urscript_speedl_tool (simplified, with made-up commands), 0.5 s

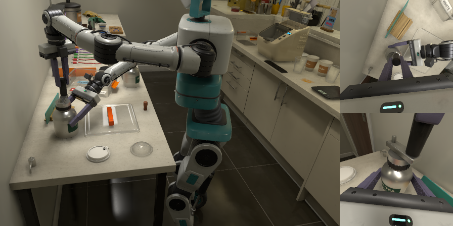R -413 647 1010, -51 45 -73, -82 0 57, 99. L -413 489 1043, 0 100 0, 65 0 76, 27. Base. Camera 1521, 4 50 86, 100 -7 0

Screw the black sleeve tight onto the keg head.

right: speedl(in_tool([0.000, 0.000, 0.000, 0.00, 0.00, 0.00]), a=5)
right: rq_move(77)
left: speedl(in_tool([0.001, 0.001, 0.001, 0.00, 0.00, 1.92]), a=5)
left: rq_move(212)
set_base([0.000, 0.000, 0.000])
